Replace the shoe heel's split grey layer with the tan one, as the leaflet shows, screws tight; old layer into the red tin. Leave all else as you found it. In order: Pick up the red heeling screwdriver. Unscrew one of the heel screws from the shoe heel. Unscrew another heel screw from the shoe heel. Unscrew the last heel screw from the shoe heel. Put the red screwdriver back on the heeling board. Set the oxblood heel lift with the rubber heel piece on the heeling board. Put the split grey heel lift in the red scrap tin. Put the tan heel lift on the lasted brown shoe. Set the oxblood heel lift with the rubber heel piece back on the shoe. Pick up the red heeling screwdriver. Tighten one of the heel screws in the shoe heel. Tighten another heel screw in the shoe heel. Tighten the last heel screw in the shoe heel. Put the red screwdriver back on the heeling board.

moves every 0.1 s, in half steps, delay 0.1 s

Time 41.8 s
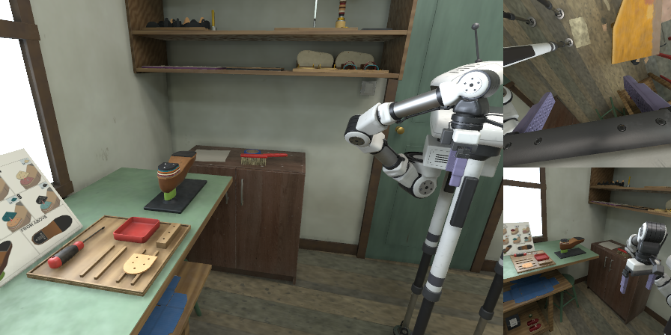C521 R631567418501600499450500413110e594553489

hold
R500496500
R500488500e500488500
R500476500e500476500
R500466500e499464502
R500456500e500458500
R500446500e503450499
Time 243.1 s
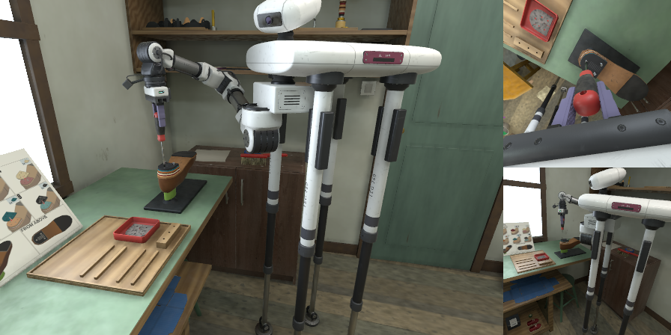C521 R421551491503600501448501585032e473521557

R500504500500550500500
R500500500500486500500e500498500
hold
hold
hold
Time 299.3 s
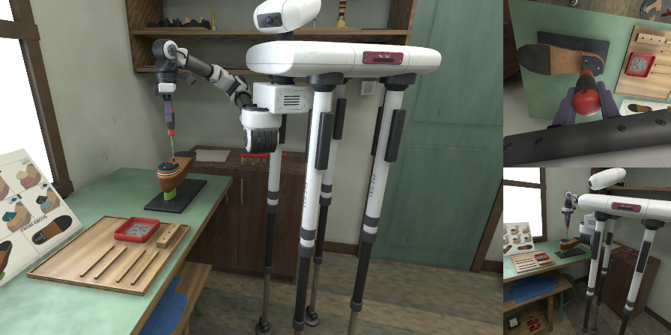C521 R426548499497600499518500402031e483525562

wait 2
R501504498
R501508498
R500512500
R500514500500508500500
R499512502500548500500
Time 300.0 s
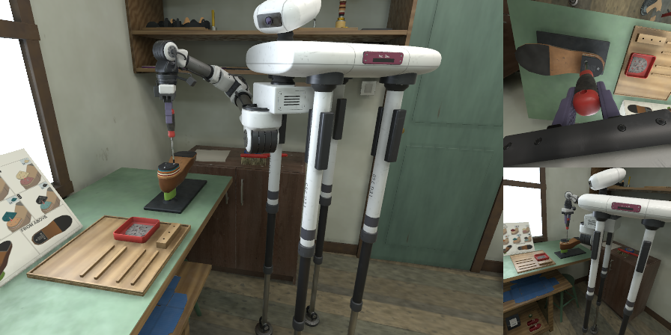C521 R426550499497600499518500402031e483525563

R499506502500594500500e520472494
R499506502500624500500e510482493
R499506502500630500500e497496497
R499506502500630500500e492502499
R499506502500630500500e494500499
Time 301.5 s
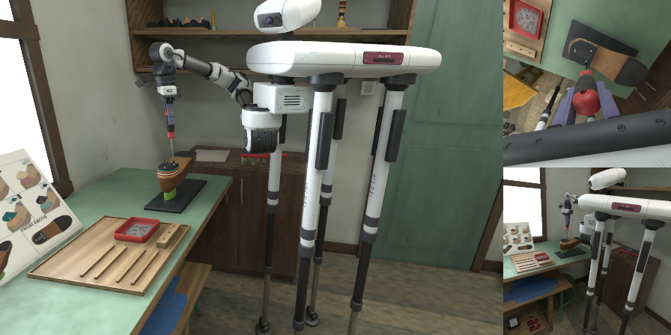C521 R427551500503600501468500595031e485521561

R501506498500630500500e505506504
R501506498502630501500e510498502
R499506497502630501500e512498503
R499506497500630500500e507502503
R498504499500630500500e505504502
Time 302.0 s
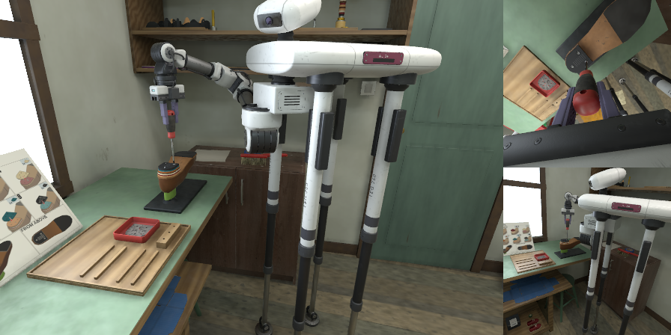C521 R427551500502600498571500571031e487521562

R498500499500614500500e501506503
R500492500500532500500
R500486500500438500500e470526504
R501488503500384500500e473520501
R499496502500372500500e490500498
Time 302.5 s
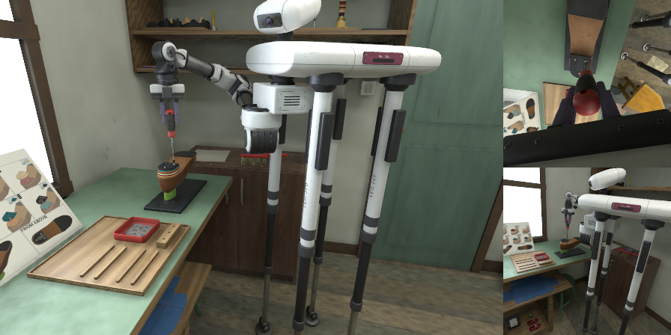C521 R427550499500600497598500520031e485524562

R501498503500372500500e500492496
R499498502498372499500e498492495
R499500502498372499500e495496496
R499500502500372500500e497494497
R499500502500372500500e497494497
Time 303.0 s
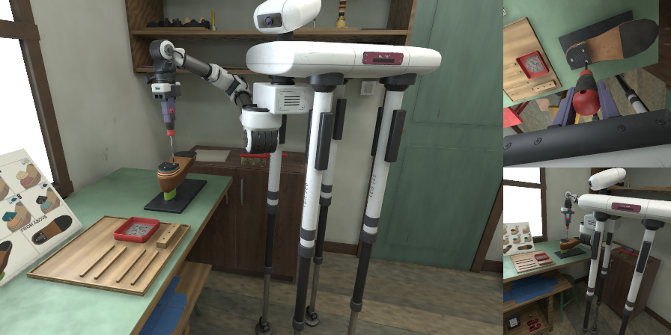C521 R427549500503600499516501599031e483524562

R499500502500372500500e497494497
R497500501500370500500e497496497
R498500499500370500500e498500499
R498500499498372499500e498502499
R498500499499372497500e500500500
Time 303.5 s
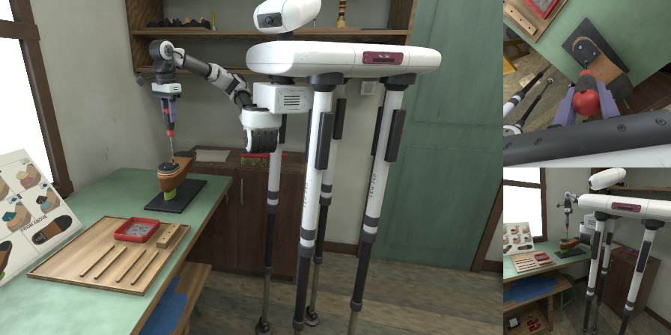C521 R426549500501600503418500557031e482523561

R498500499501372498500e502500501
R499500497500372500500e504500502
R499498497498372499500e505500502
R501498498498370499500e507500503
R501500498498370499500e505502502
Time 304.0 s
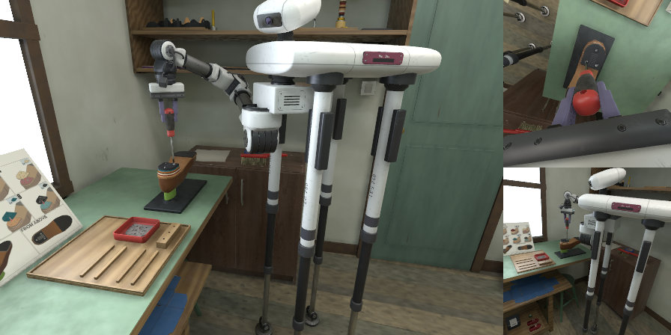C521 R426549500499600503412500452031e483523562

R501500498500372500500e505506504
R501500498501372498500e501506503
R501500498501380498500e493516506
R501500498500420500500
R501500498500466500500
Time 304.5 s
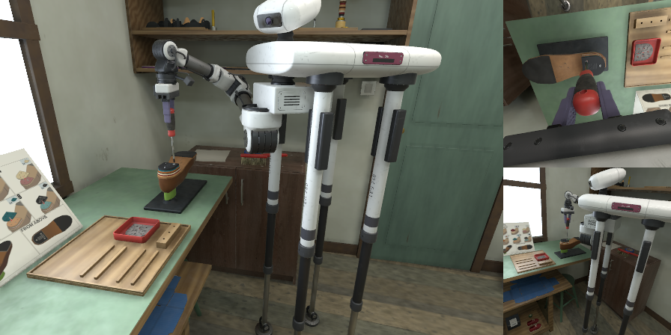C521 R426549499497600500503500400031e483525562

R500500500
hold
hold
Re508488497
R497504501e516484498
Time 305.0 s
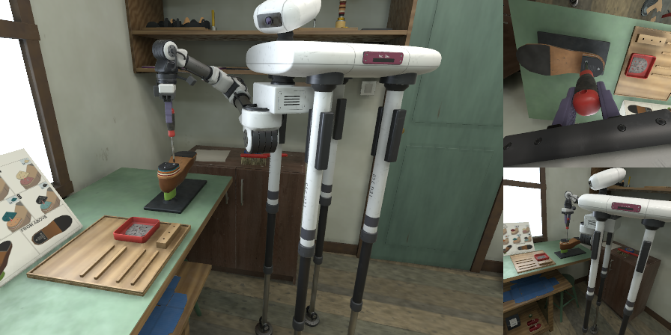C521 R426549499497600500518500402031e482527563

R500510500e513492501
R500516500500508500500e510498502
R500512500499548502500e521480498
R499504502499596502500e522474495
R499504502499624502500e511484496
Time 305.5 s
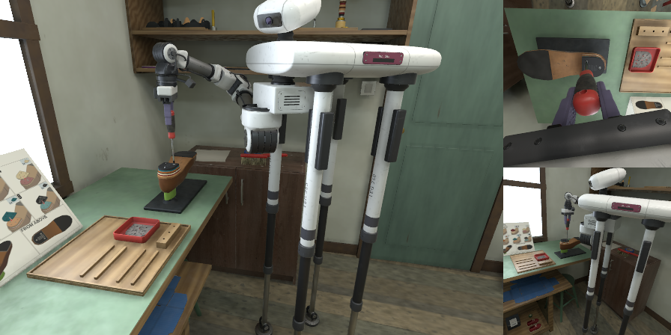C521 R426551499497600500498500400031e485523562

R499504502500628500500e497496497
R499504502500628500500e494500499
R499504502499630502500e494502499
R501504503499630502500e488512501
R499504502502630501500e491506500
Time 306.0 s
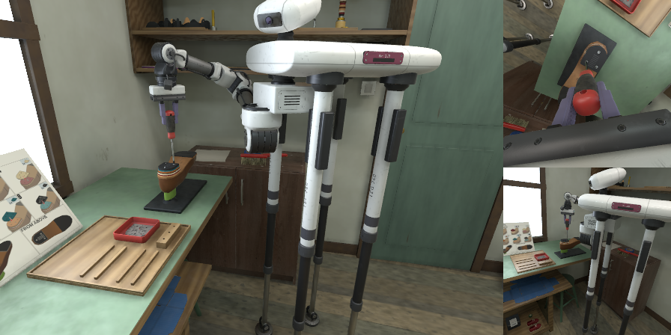C521 R426551500499600503409500458031e486520561

R499504502502630501500e496500498
R502504501502630501500e501496498
R502504501501630503500e502502501
R502504501502630501500e499504502
R502504501502630501500e498506504
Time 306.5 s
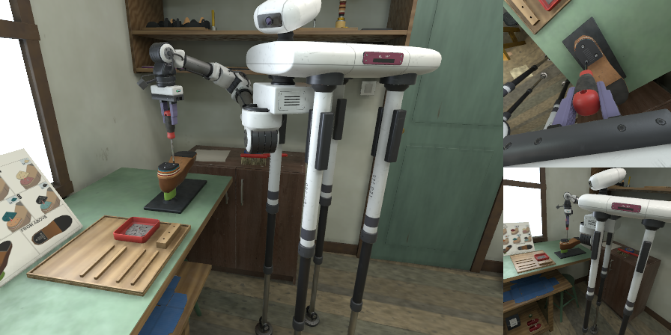C521 R427551500502600502422500563031e485521561

R502504501502630501500e499504502
R502504501502630501500e503504503
R500504500500630500500e508498501
R500504500502630501500e510498502
R501504498503630499500e508498501
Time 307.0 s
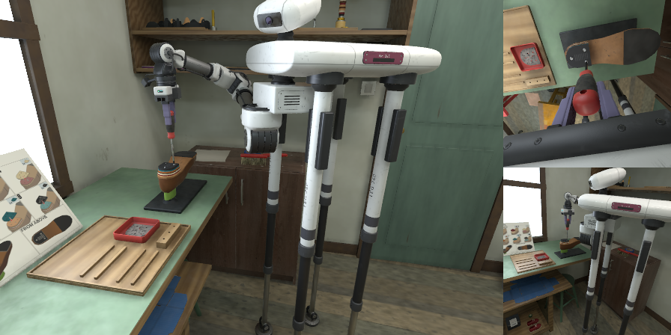C521 R427551500503600499523501597031e485521562

R501504498503630499500e505504502
R500504500501630498500e505504502
R500502500500630500500e505504502
R498498499500612500500e501502503
R500492500501530498500e479520504
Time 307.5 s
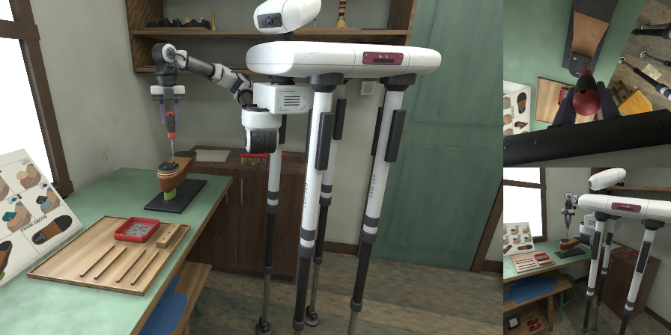C521 R427551500500600496598501522031e487522562

R500484500501438498500e468526503
R500488500500384500500e479510497
R501494503500372500500e495492496
R501498503500372500500e497492497
R499500502498372499500e493498497
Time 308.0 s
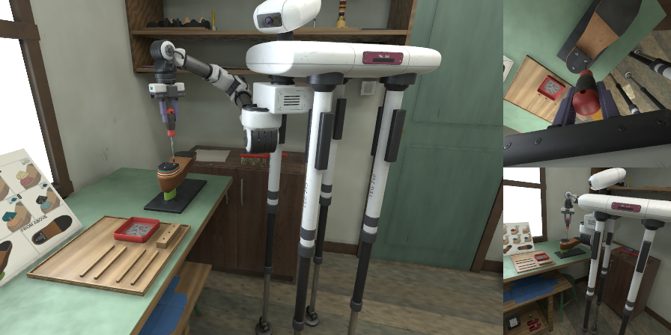C521 R427549500503600498566500575031e483524562

R499500502498372499500e493500497
R499500502500372500500e500492496
R499498502500372500500e502488495
R500500500500372500500e502492496
R498500499498370499500e501496498
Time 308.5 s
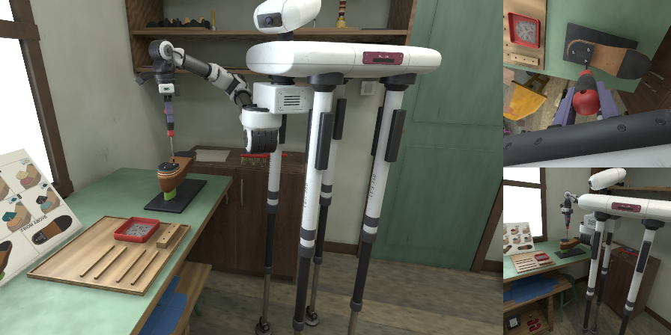C521 R427549500503600502462500592031e483523561

R497500501498370499500e503496499
R497500501500372500500e503496499
R498500499500372500500e504496500
R499500497500372500500e502500501
R498500499499370497500e501504503
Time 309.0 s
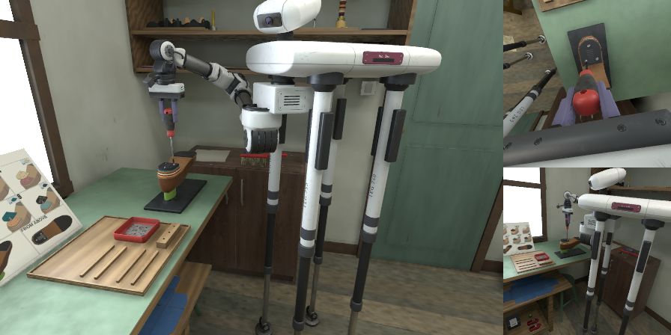C521 R426549500500600504400500506031e483522561

R498498499498370499500e498510504
R499498497498372499500e498510504
R502500496500372500500e503506503
R501500498500372500500e504504502
R501500498500370500500e502510505
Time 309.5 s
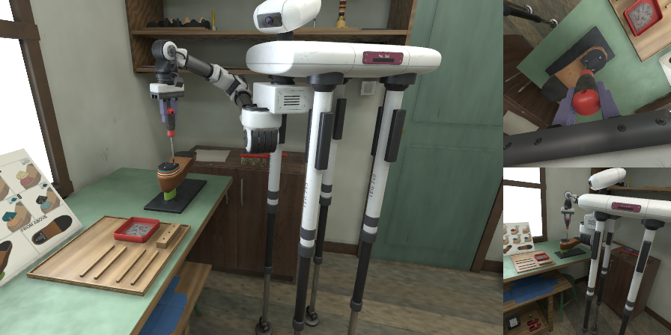C521 R426549500497600502451500413031e483524562

R501500498501380498500e505500502
R501500498501420498500e511490500
hold
R500498500500494500500
hold
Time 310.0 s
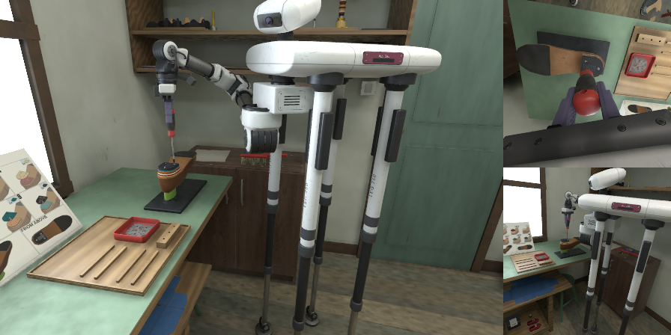C521 R426549499497600500518500402031e485523562

hold
R499504502
R499508502
R499514502
R500514500500504500500
R500510500500524500500
R500506500500548500500
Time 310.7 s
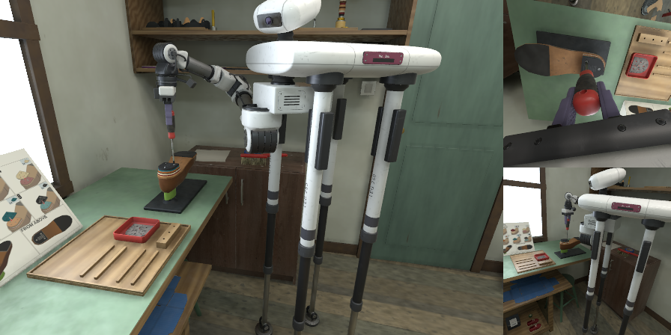C521 R426551500497600500517500402031e485525563

R500506500500562500500e517480497
R500506500500564500500e508490497
R499506502500564500500e500500500
R499506502500566500500e496504500
R499506502500566500500e495506502
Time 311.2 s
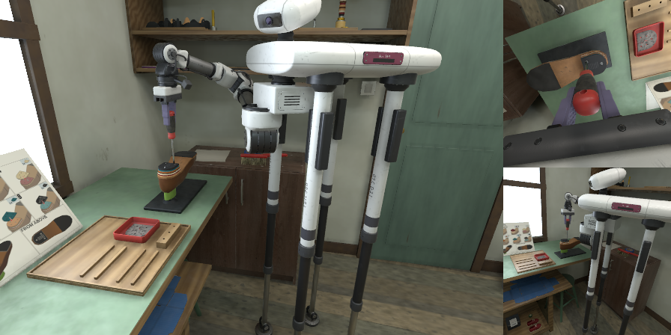C521 R426551500497600501470500405031e487521562

R500506500500566500500e493506501
R500506500500566500500e493508501
R500506500500566500500e498500499
R499506502500564500500e498500499
R499506502500564500500e496502500
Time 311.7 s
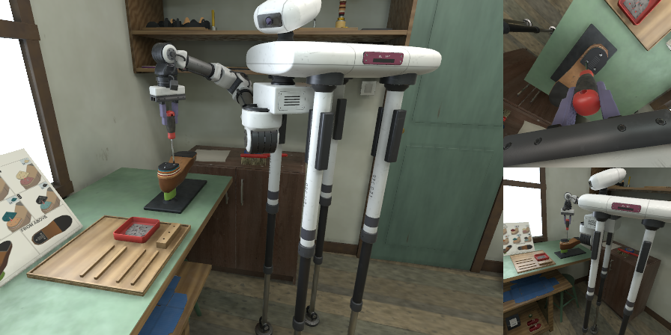C521 R426551500498600503423500436031e486521561

R500506500500566500500e493506501
R500504500502566501500e496502500
R500504500502566501500e498500499
R499504502500566500500e498502499
R499504502499566502500e497504501
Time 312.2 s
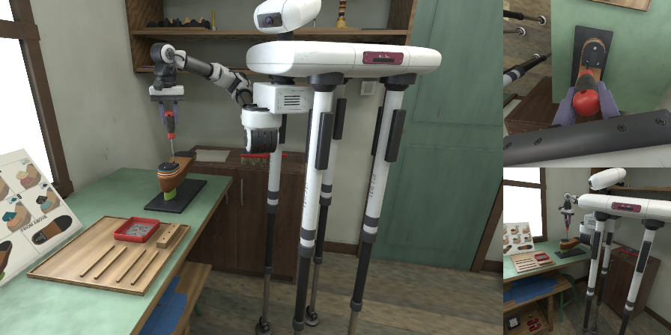C521 R426551500500600504401500486031e485521561

R500504500501564503500e495508502
R500504500502564501500e498500499
R500504500502566501500e500500500
R499504502502566501500e504498502
R500504500502566501500e502498501
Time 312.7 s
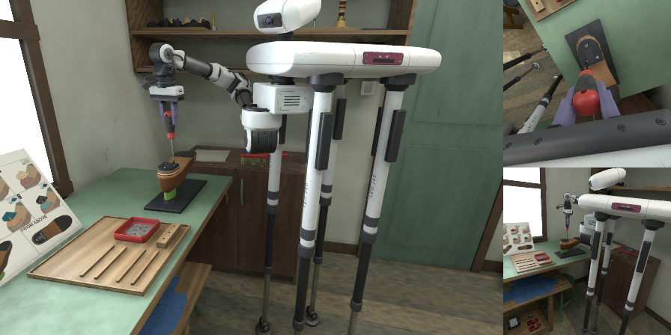C521 R426551500502600503409500541031e484521561

R499504502502566501500e500500500
R500504500502566501500e497504501
R499504502502564501500e502502501
R500504500502564501500e504500502
R500504500502566501500e505500502
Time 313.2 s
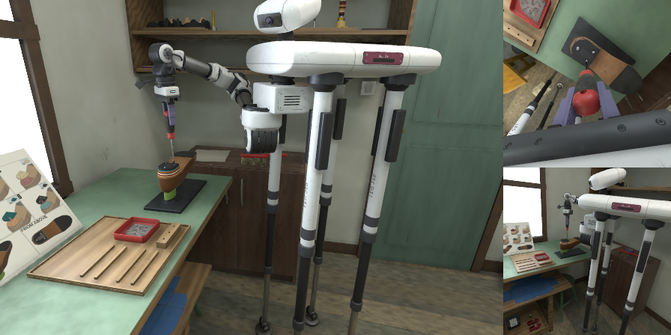C521 R427552500503600502444500583031e484521561

R500504500502566501500e505500502
R499504502502566501500e503504503
R500504500502566501500e500506504
R500504500502566501500e504500502
R500504500502564501500e508496501
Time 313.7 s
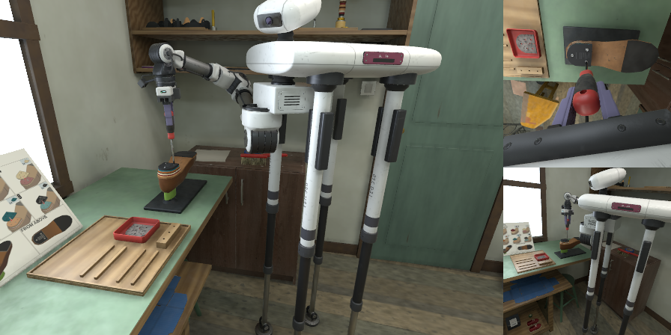C521 R427552500504600500491500600031e484522561

R499500502500480500500e498502499
hold
hold
R500500500
hold
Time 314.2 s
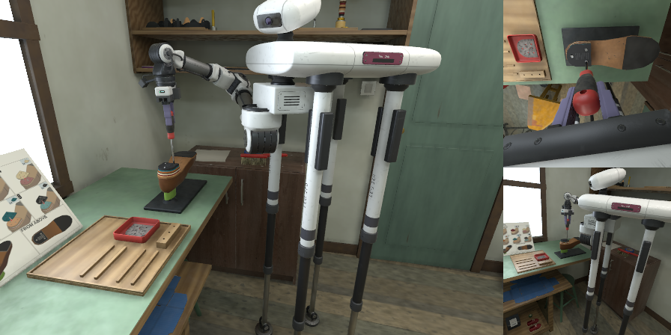C521 R427552500504600500498500600031e484522562

R500502500500508500500
R500504500502524501500
R500506500502536501500e506496501
R500506500502536501500e502506505
R500506500502528501500e494512504
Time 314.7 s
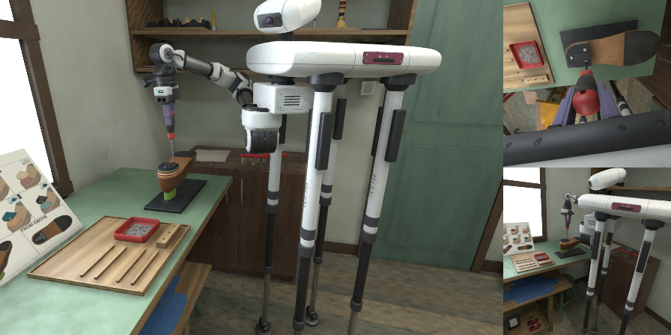C521 R427552500503600499512500599031e486521561

hold
hold
hold
R500504500500482500500
R500498500500462500500
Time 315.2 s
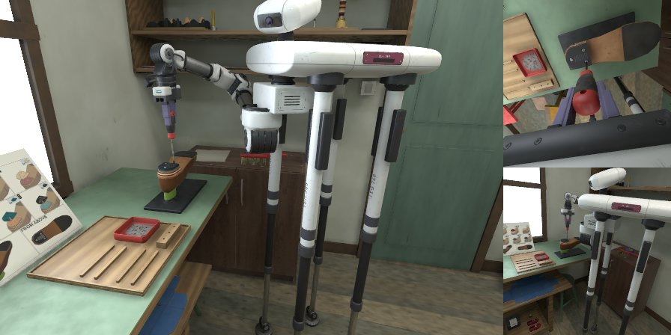C521 R427552500503600499522500597031e485522562

R498482499500464500500
R495468496500478500500
R487468485500476500500e475480482
R475480472501460498500e460482478
R459488453501438498500e440482467
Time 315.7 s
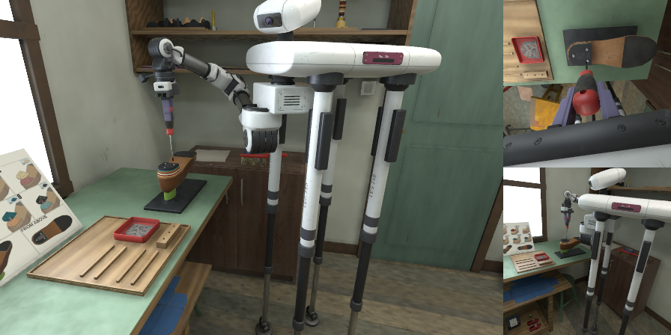C521 R426547499503600500497500600031e480523561

R447490441500420500500e419496460
R440494429500406500500e414492448
R435500425503402499500e411490439
R430508421506400496500e405496427
R427518417507402494500e409496420
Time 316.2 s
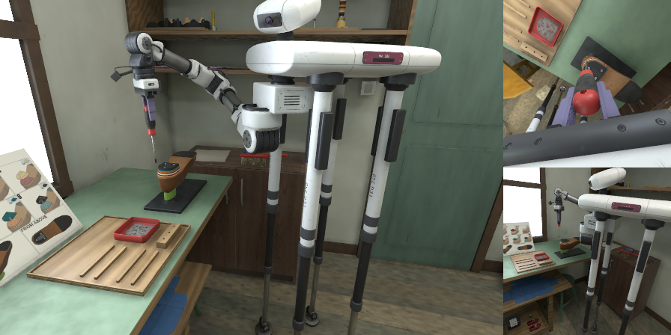C521 R413545484503600503434500575031e461520549

R427536413511416494500e419490411
R433550411516438494500e422494404
R441566410520464494500
R448576411522484495500
R452584411523494497500
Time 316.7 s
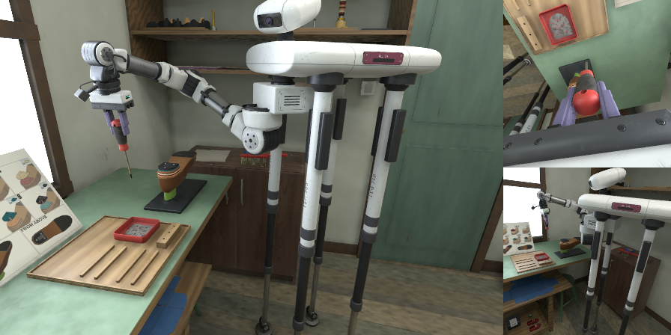C521 R396555462504598517402501521031e440519526

R454584412525498498500
R454584412525500498500
R454584412525502498500e458530368
R457580415523502497500e471528364
R460576423522500499500e483526367
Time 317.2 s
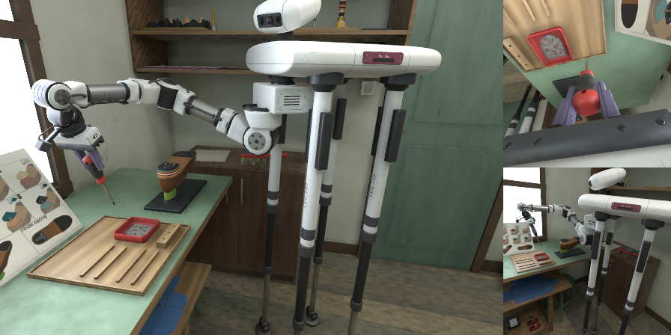C521 R384576440508592538402501519031e425526496

R472572446516500498500e492524400
R482568468511500500500e495526437
R489564471
R490562458e498532446
R490566445e502534433
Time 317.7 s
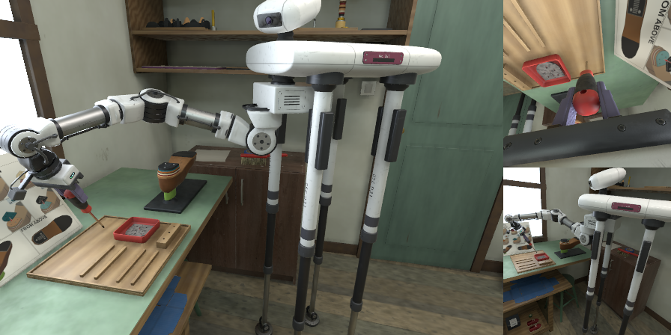C521 R378593427510586549402500519031e422533473

R488580440e504546432
R488594444
R487596455
R492588464
R493580471
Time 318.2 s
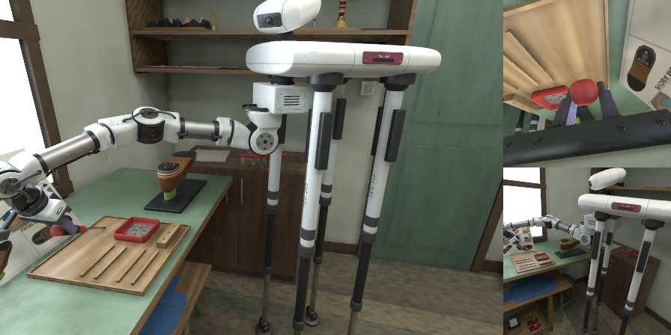C521 R375611413510586551402500519032e423546454

R496570480
R497554488496500500525
R499532493
hold
hold
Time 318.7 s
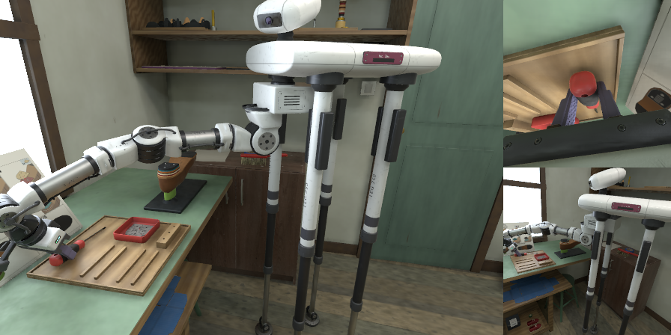C521 R374626408510586550402500519032e425556447

hold
hold
hold
R498500499497502501500
hold
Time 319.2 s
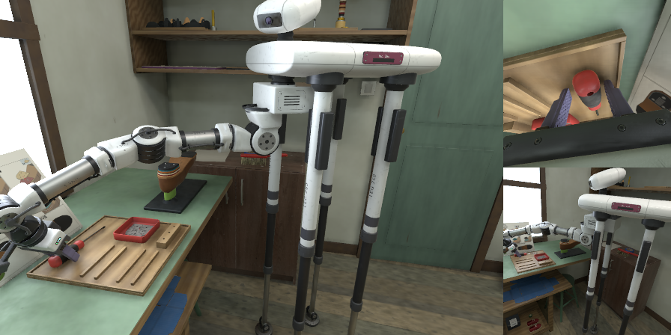C521 R374626408510586550402500519056e425556447

hold
hold
hold
R500484500
R500464500
R502436501
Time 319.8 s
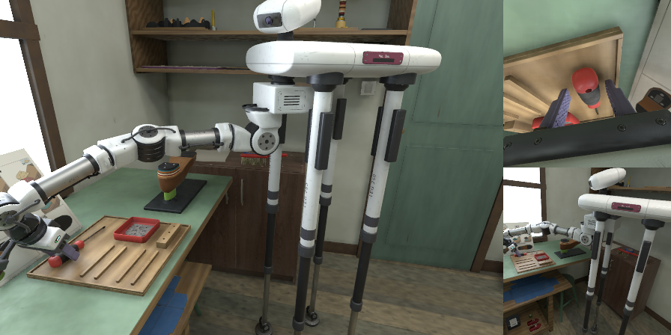C521 R374624408510587549402500519056e425556448

R510418502497500501540
R528402501490500502540
R547396503483500503540
R566398505477500503540
R578404506472500503532
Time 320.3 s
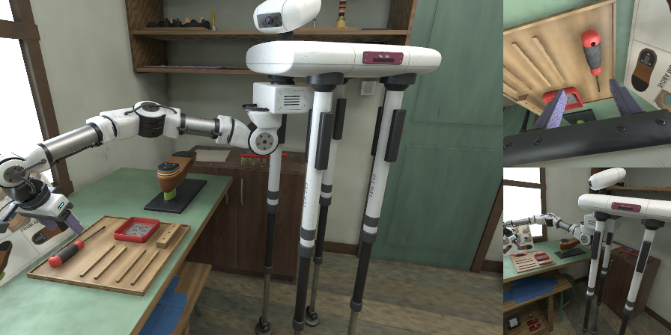C521 R381602408507590542402499519075e423540458

R583410504470500504500
R582412504472500505500
R573422504475500502500e513458578
R560434503479500502500e509478563
R541454501485502500500e505492544
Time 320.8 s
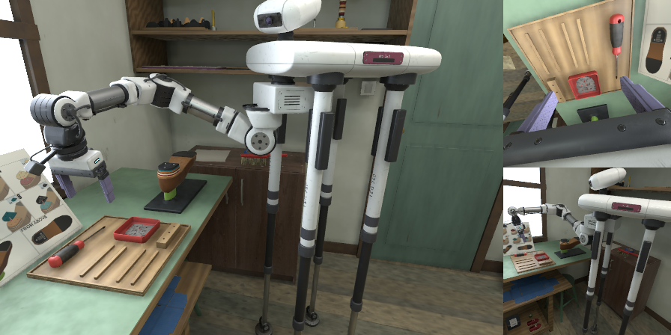C521 R400580410503598520402499518100e425522482

R527470499489502500500e501502527
R513486499e498508514
hold
hold
hold
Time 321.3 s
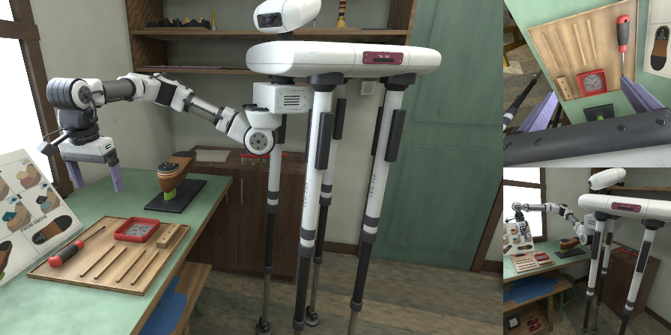C521 R405574410502599514402500519100e426521489

hold
hold
hold
hold
hold
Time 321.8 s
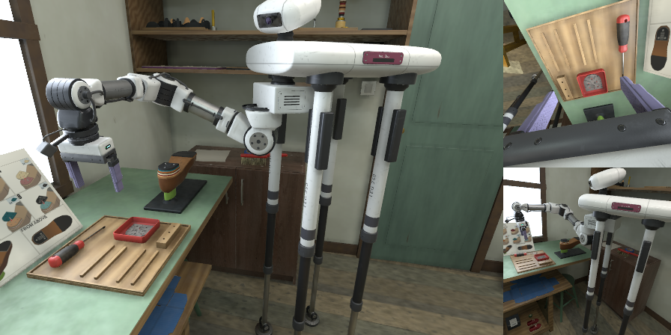C521 R405574410503599514402500519100e426521489

hold
hold
hold
hold
hold
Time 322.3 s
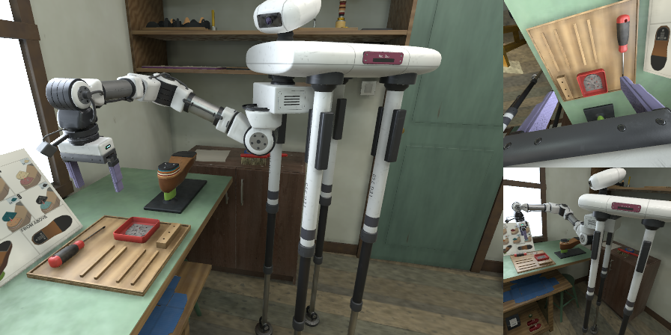C521 R405574410503599514402500519100e426521489

done
